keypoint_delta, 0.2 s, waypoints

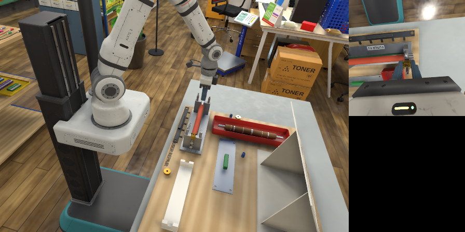R 183 609 911, 1 100 0, 24 0 97, 21. Base. Camera 733, 5 63 78, 100 -7 0

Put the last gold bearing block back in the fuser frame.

R500505500502500506499500494 B500500500
